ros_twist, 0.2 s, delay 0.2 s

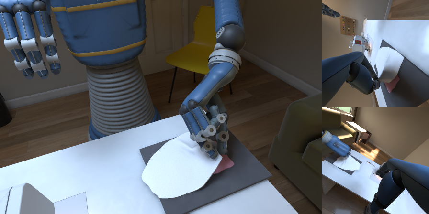R 690 -229 1062, 0 0 -100, 100 0 0, 154, tips 26 -17 196, 37 167 199, 7 168 200, -22 168 194. L 993 117 832, 72 0 -69, -1 100 0, 0, tips 28 -61 197, 30 -88 200, 11 -71 103, -19 -68 91. Camera 1330 -140 1285, -76 25 -60, 36 93 -7

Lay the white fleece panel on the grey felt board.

right_twist: {linear: {x: 0.000, y: 0.001, z: 0.000}, angular: {x: 0.00, y: 0.00, z: 0.00}}
right_gripper: {position: 0.154}
right_thumb: {thumb_x: 0.000, thumb_y: 0.000, thumb_z: 0.000}
right_index: {index_x: 0.000, index_y: 0.000, index_z: 0.000}
right_middle: {middle_x: 0.000, middle_y: 0.000, middle_z: 0.000}
right_ring: {ring_x: 0.000, ring_y: 0.000, ring_z: 0.000}
left_twist: {linear: {x: 0.045, y: 0.079, z: -0.005}, angular: {x: 0.01, y: -0.14, z: -0.06}}
left_gripper: {position: 0.000}
left_thumb: {thumb_x: 0.000, thumb_y: 0.000, thumb_z: 0.000}
left_index: {index_x: 0.000, index_y: 0.000, index_z: 0.000}
left_middle: {middle_x: 0.000, middle_y: -0.001, middle_z: 0.005}
left_ring: {ring_x: -0.001, ring_y: -0.002, ring_z: 0.005}
